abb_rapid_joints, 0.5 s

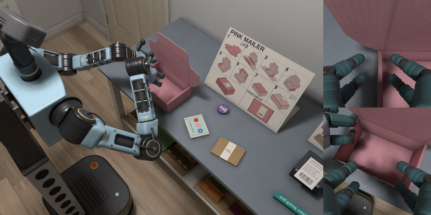R joints 38 29 -34 126 40 -102 118, 480 -99 966, 47 24 -85, 44 -90 0, 59, tips 19 -38 131, 19 38 131, -19 38 131, -19 -38 131. L joints 35 9 -46 103 -1 -91 138, 570 43 912, 70 2 -71, 3 -100 0, 38, tips 19 27 131, 19 -27 131, -19 -27 131, -19 27 131. Torso joints 665. Base. Camera -56 -857 1981, 36 48 -80, 76 -65 -4
T_ROB_R: MoveAbsJ [37.6,29.1,-34.3,125.9,40.5,-102.1,117.9], vmax, fine, tool0;
T_ROB_R: g_MoveTo 59.3;
T_ROB_R: Set_thumb [18.8,-37.8,131.0];
T_ROB_R: Set_index [18.6,37.7,131.1];
T_ROB_R: Set_middle [-18.6,37.6,131.2];
T_ROB_R: Set_ring [-18.6,-37.9,131.3];
T_ROB_L: MoveAbsJ [35.4,9.3,-45.8,103.3,-1.1,-90.7,137.6], vmax, fine, tool0;
T_ROB_L: g_MoveTo 37.9;
T_ROB_L: Set_thumb [18.9,27.5,131.1];
T_ROB_L: Set_index [18.6,-26.7,130.9];
T_ROB_L: Set_middle [-18.6,-26.6,130.9];
T_ROB_L: Set_ring [-18.6,26.6,130.5];
Set_torso [664.9];
Set_base [0.0,0.0,0.0];

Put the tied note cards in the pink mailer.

T_ROB_R: g_MoveTo 59.9;
T_ROB_R: Set_thumb [18.8,-38.2,131.1];
T_ROB_R: Set_index [18.6,38.1,131.1];
T_ROB_R: Set_middle [-18.6,37.8,131.3];
T_ROB_R: Set_ring [-18.6,-38.3,131.3];
T_ROB_L: MoveAbsJ [35.5,9.2,-45.8,103.8,-1.1,-91.3,137.6], vmax, fine, tool0;
T_ROB_L: g_MoveTo 39.6;
T_ROB_L: Set_thumb [18.9,27.9,131.2];
T_ROB_L: Set_index [18.6,-27.5,130.8];
T_ROB_L: Set_middle [-18.6,-27.5,130.9];
T_ROB_L: Set_ring [-18.6,28.0,130.6];
Set_base [0.0,-0.1,0.0];
